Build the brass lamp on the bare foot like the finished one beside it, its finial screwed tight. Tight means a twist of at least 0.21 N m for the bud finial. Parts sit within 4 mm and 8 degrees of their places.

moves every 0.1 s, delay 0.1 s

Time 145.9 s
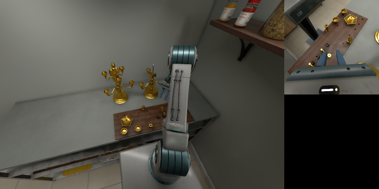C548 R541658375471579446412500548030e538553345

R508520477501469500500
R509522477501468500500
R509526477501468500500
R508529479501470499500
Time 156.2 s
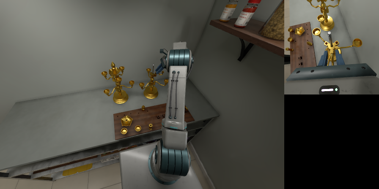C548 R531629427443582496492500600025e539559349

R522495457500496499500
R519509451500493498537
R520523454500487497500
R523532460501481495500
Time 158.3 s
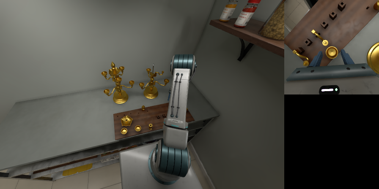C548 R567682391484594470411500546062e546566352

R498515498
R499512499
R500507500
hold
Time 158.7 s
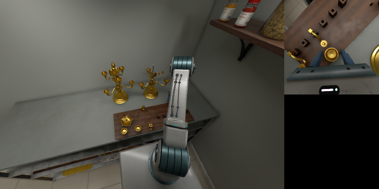C548 R567687390484594469411500546062e547569354

hold
R500500500500500500460
R500500500500500500460
R500500499500500500460
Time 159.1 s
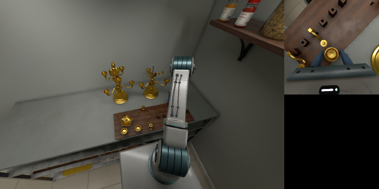C548 R567687390484594469411500546043e547569354

R499500499500500500490
R500500500500500500490
R500500500500500500490
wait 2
R500500500
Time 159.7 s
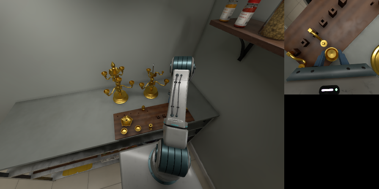C548 R567687390484594469411500546042e547569354

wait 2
R500490500
R499478500500499500500
R496461501500495500500
R492451501500489500500
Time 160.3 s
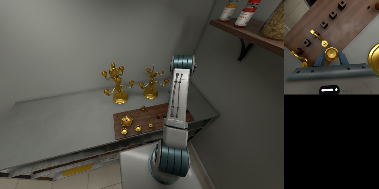C548 R566679390485594469410500544042e545564351

R486445503500482500500
R481445504500475500500
R478448506499471500500
R476452507499469500500
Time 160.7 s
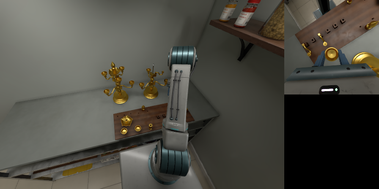C548 R561660391494594467402500519042e540554345

R477456510499468500500
R478458514500467501500
R481461520500467500500
R482464525500468500500
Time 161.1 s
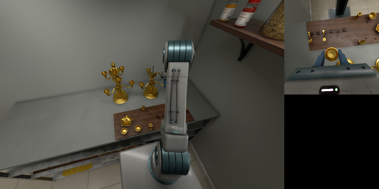C548 R551641396509594467404500473042e533546339

R483467530500468500500
R484469535500468500500
R486471539500468500500
R487473543500468500500
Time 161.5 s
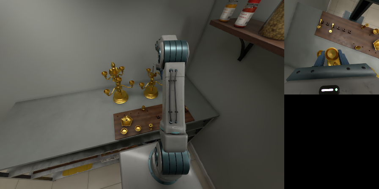C548 R544626411525594476430500429042e528548341

R487475545500467500500
R487478544501469500500
R488490535501477500500
R490502524500486500500
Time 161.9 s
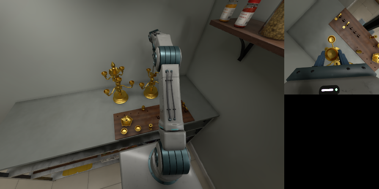C548 R538618428532594488465500407042e525556348

R495508513500494500500
R498507505
R500504500
hold
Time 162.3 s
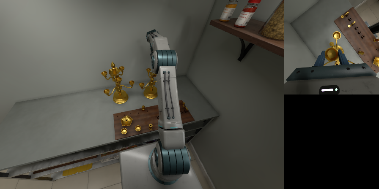C548 R537620432533594490470500405042e524560350

hold
hold
R509500496
R518501493
R522503492
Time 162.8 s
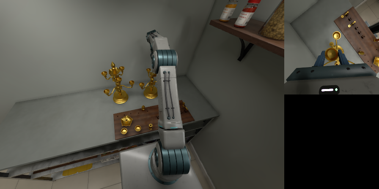C548 R539621431533594490470500405042e526558349

R518506493
R510508496
R503507499
R500505500
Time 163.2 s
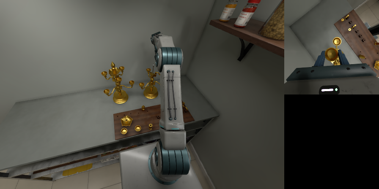C548 R545623429533594490470500405042e528556347

hold
hold
R499498500
R497493501
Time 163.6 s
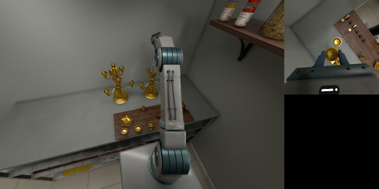C548 R545623429533594490470500405042e528556348

R490493504
R482495507
R480498508
R483499506
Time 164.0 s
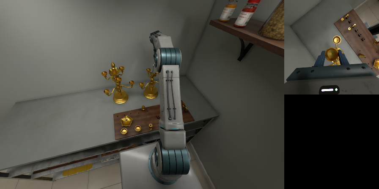C548 R540621431533594490469500405042e525559349

R491499503
R497499501
hold
hold
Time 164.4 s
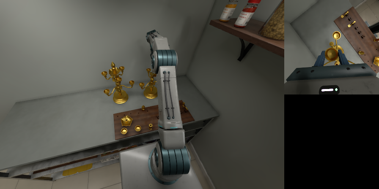C548 R537620432533594489469500405042e524560350

hold
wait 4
R506500497
R513501495
R519502493
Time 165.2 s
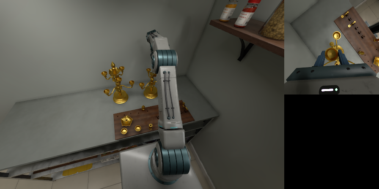C548 R539621431533594490469500405042e526559349

R519503493
R514504494
R507506497
R503507499
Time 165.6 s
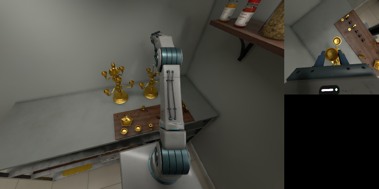C548 R545622429533594490470500405042e528556348

R501506500
hold
hold
R500500500
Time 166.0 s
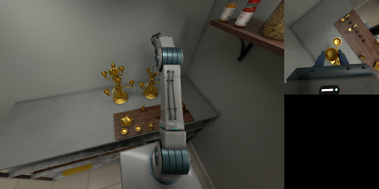C548 R545624429533594490470500405042e528556348

hold
R500501500
R499503500
R499506499500500500514
hold
R500502500
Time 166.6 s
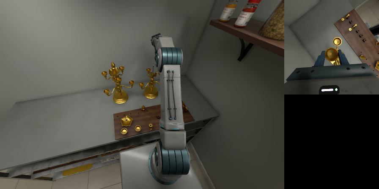C548 R545626429533594489469500405056e528556348

hold
hold
hold
R497490500
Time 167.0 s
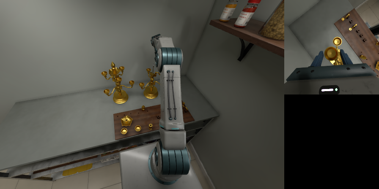C548 R545626429533594490469500405056e528557348

R495481499500501500500
R503479485499506498500
R515485469499513496500
R525498458498517495500
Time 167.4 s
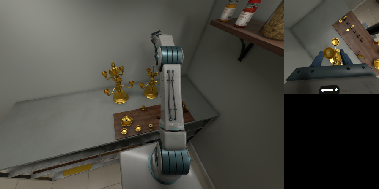C548 R547619423534593486461500408056e528552344

R528510455497519496474
R526522455496519496500
R524528456497519495500
R520533457496519495500
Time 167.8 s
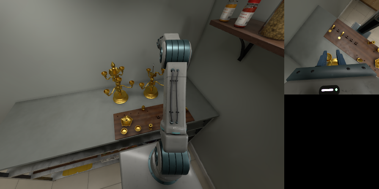C548 R557626405534590473438500421030e530545337

R517536459496520496500
R514540461496519497500
R513541461496519497500
R512542461495518497500
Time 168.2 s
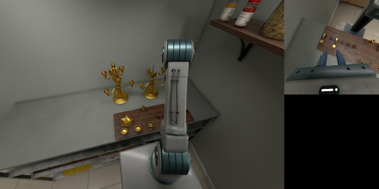C548 R564642388530586460419500441030e532545338

R511543463495518497500
R510544465495518497500
R509545467496517498500
R508547470496515499500
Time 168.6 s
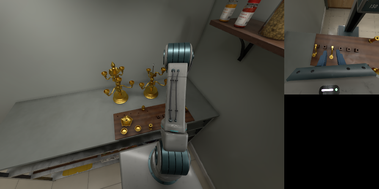C548 R568661373521582447407500463030e535552344

R508547474497513499500
R505539483498508499500
R502529491499504500500
R500517497
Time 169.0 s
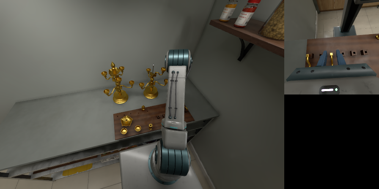C548 R570676366515580442403500475030e538559349

R500509499
R500503501500500500500
R500501500
hold
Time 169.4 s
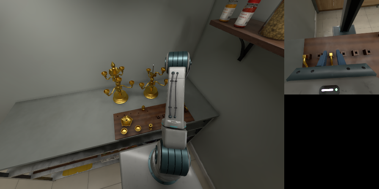C548 R570680365514580442403500476030e539562351

hold
R501506501
R502512501
R502515501
R502512500
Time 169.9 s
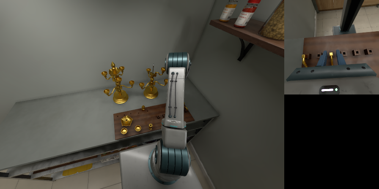C548 R571682366514580442403500476030e539564352

R501507500
hold
hold
R500500500500500500470
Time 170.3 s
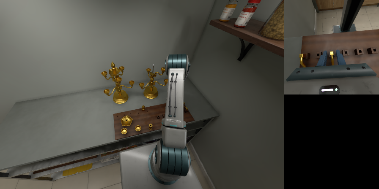C548 R571685366514580442403500476030e540567354

hold
hold
hold
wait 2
R500490500
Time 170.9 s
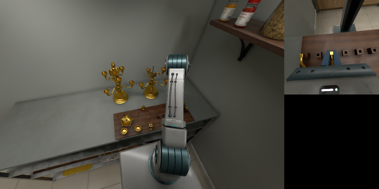C548 R571685366514580442403500476011e540567354

R499479501
R497467503500496500500
R493460506500490500500
R486456513501481500500
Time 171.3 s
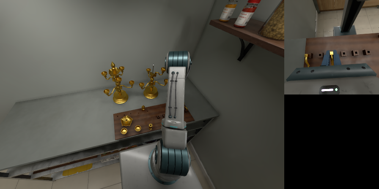C548 R571676367516580442404500472011e539562351

R479458518500473500500
R476463521500468500500
R476469522500467500500
R476473522500468500500
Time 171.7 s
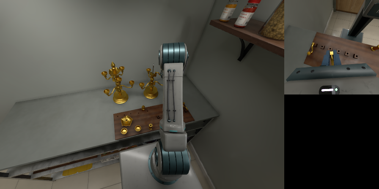C548 R562659374537580453421500438011e529550342

R476475522501468500500
R475476523501468500500
R476477522500467500500
R476478523500467501500
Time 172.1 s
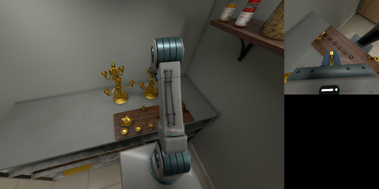C548 R551648385555581478463500407011e520541332

R475479522500468501500
R475479523500468501500
R475479523500467500500
R475479523500467500500
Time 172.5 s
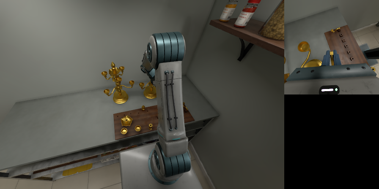C548 R541639394558581505508500400011e518535324

R475478522501468501500
R474478522500468501500
R474479522500468501500
R474479523500467501500
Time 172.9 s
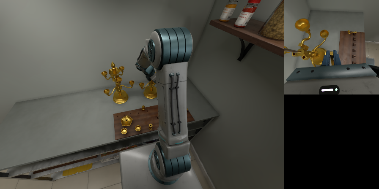C548 R530630403550582530552500415011e519530317

R474479523500467501500
R475480524500468501500
R477484525500469500500
R486494524500477500500
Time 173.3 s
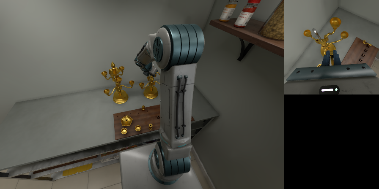C548 R519622413531582548584500446011e522528313

R495504520500486500500
R500508513
R500507505
hold
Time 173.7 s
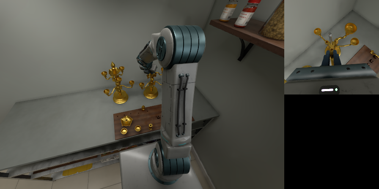C548 R518624419525582552590500457011e524530316

R500502499
hold
hold
R503500506
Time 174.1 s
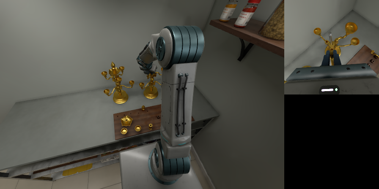C548 R518625419525582552590500457011e524530316

R507501512500501501500
R508504513500502501500
R505506509
R502506504
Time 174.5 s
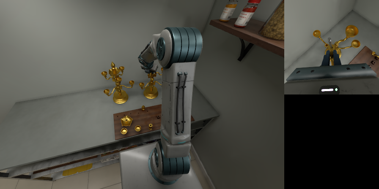C548 R520626422525582551590500456011e524531319

R500506501
hold
hold
hold
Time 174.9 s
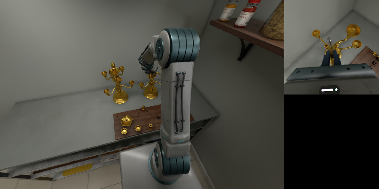C548 R521628423525582551590500456011e524532321

R500504500
R500509500
R500512500
R500510500
R500506499
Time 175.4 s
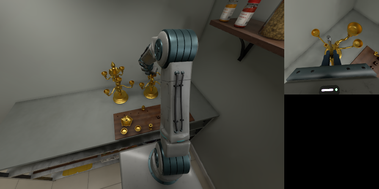C548 R521632423525582551590500456011e523534323

hold
hold
hold
hold
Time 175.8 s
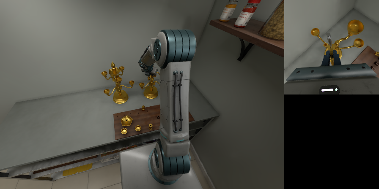C548 R520632423525582552590501456011e523534323

R501502500500500500514
hold
hold
hold
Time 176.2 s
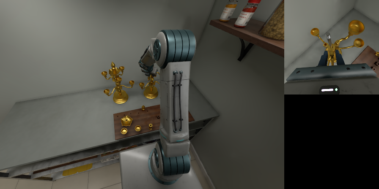C548 R521633423525582552590501456025e523534323

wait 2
R497491494
R494481487
R489473473
R486475461499502500500
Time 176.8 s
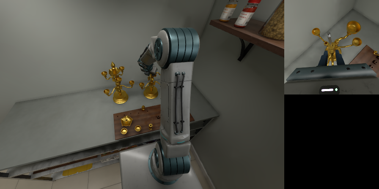C548 R519628420525582552590501456025e523532320

R484490451498507500500
R485508447497514501537
R486522447497520502500
R487527448496523502500
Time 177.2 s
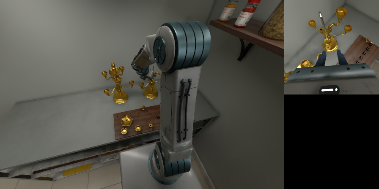C548 R512627397532584545581501441062e520525306

R487529449496525503500
R487531450496526503500
R487532450496527504500
R487532450497527504500
